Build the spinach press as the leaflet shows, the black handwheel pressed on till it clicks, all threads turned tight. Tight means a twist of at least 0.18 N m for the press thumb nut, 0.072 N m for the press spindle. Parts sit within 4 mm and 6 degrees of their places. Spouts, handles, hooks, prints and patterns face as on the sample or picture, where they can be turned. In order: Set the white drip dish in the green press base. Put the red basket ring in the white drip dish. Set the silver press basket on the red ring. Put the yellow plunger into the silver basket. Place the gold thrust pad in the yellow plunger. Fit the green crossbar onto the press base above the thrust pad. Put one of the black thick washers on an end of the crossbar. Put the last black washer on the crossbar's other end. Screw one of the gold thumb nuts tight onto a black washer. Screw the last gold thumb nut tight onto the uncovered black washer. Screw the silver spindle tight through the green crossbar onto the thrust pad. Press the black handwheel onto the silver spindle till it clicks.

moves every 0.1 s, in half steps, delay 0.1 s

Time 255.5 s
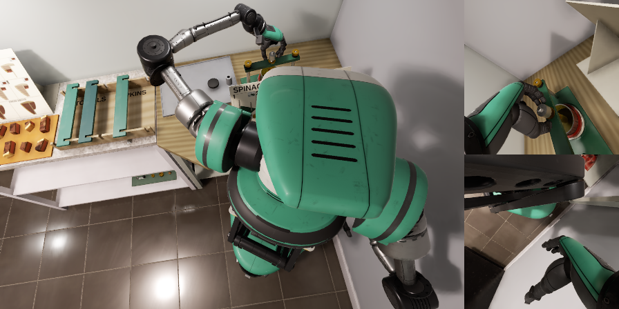C566 R590751278524544413498589545096t515488623i521606624m504606625r487607622l472604602e603691231 L527687440500600500409500458039t515481625i524426625m507426626r490460564l478460559e435629386

L502498500502420500500r500500502l501501501
L500500500502418500500e503502504
L500498500502414498500
L502498502500406498500
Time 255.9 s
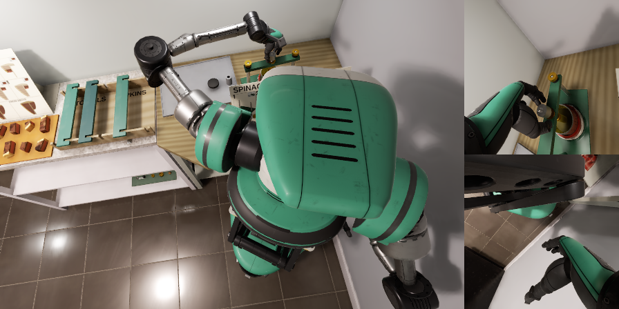C566 R590751278524544413498589545096t515488623i521606624m504606625r487607622l472604602e603691231 L527687440500600500447500415039t515481625i524426625m507426626r490460566l479461560e436629386

L502498502500400500500e558466532
L502500502500394500500
L500500502500390500500
L500500500500388502500e602468537
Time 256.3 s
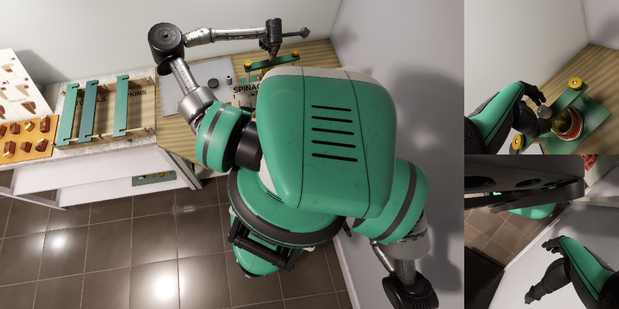C566 R590751278524544413498589545096t515488623i521606624m504606625r487607622l472604602e603691231 L528686440501600500519500402039t515481625i524426625m507426626r490460566l479461560e450623393

L500500500498388502500t500497500i500502500m500503500
L500500500498388502500t500496499i500501500m500502499
L500502498498390500500t500491499i499503500m500504499r500499498l500499498e591504521
L500500498498402500500t500499500i499500500m500501500r500500501l500499500e579502513
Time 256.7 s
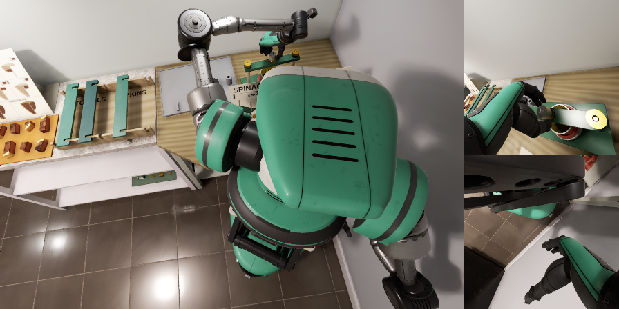C566 R590751278524544413498589545096t515488623i521606624m504606625r487607622l472604602e603691231 L527687441501600501584500446033t515476624i524428625m506429625r490460566l479461559e470621399

L500498500498416500500t500496500i500502500m500503500r500500499l500500499e566494505
L500500500498438500500t501493498i500505499m500505499r500500497l500500498
L502498500498460500500t501487497i500507499m500507498r500500497e530494499
L500502498498480500500t500503500i500501500m500501500r500500502l500500501
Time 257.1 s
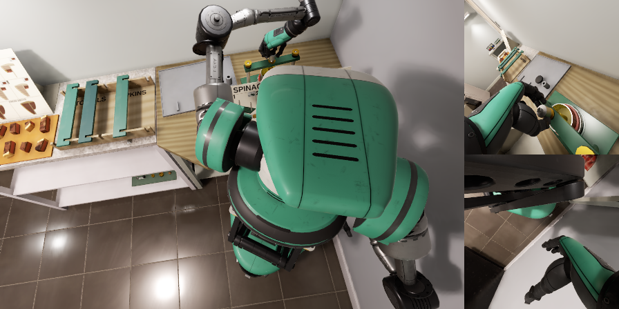C566 R590751278524544413498589545096t515488623i521606624m504606625r487607622l472604602e603691231 L528686441500600500600500490023t516471623i523433624m506433624r490460563l479460557e480620400

Li500502501m500498501
Lt500500501i500499500m500501500r500500502
L498500500500500500500t500492499i500502499m500503499r500499498l500500499
Lt501486497i500505499m499507498r500500497l501500497
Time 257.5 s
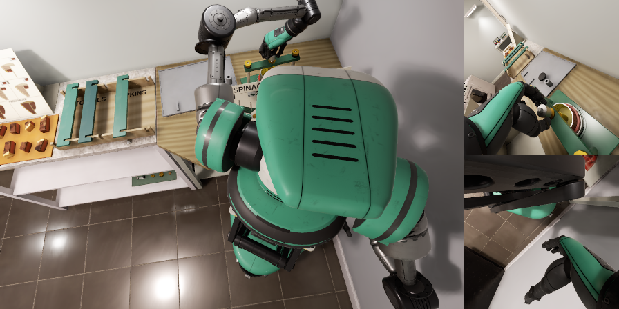C566 R590751278524544413498589545096t515488623i521606624m504606625r487607622l472604602e603691231 L527686441500600500600500494025t515473624i523433625m507434624r490460565l478461559e481620400

Lt501487497r500500497
L498500500500502500500m500506499r500500497l501499497
L498500500500516500500t501488497i499505499r500500497
L500500498500532500500t501487497r500500497l500500498
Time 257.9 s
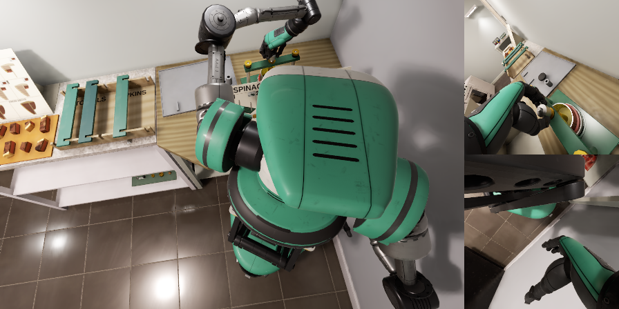C566 R590751278524544413498589545096t515488623i521606624m504606625r487607622l472604602e603691231 L527686441500600500599500489021t515471624i524435625m506435625r490460561l479460555e480619400

L500502500500554500500m500506498r500500497l500500498
L498502500500574500500l500500498e456480489
L498502500502592500500t500488497r500499497l500499498
L498502500502604500500t500489497i500504499m500505498l500499498
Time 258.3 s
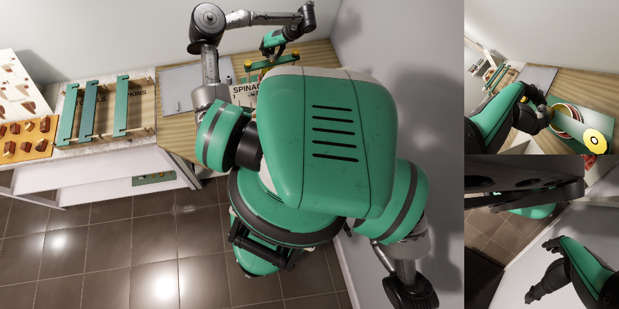C566 R590751277524544413498589545096t515488623i521606624m504606625r487607622l472604602e603691231 L528687440500600500582500442021t516471624i523435625m506435625r490460558l479460553e471616398

L498502500500610500500t500490497i500503499e407500478
L498502500500610500500r499499499l500499499
L500502500500610500500t500491498m500504499e394540472
L500502500500610500500t500489497r499499499
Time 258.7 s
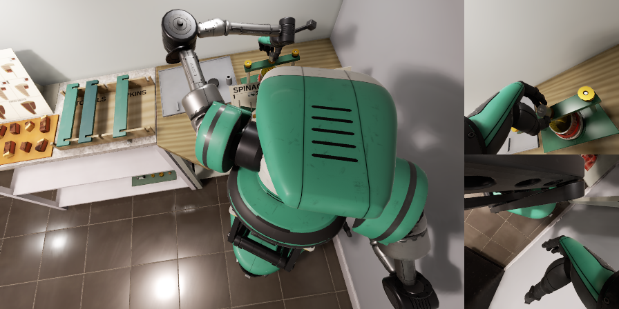C566 R590751278524544413498589545096t515488623i521606624m504606625r487607622l472604602e603691231 L528687440500600500515500401021t516471624i524435625m507435625r490458556l478458551e451620393

L498502502500606500500t500488497i499505499m499506498r500498499
L498502502500602500500
L500502502500594500500t500487497m500507498e455526473
L500504502500588500500
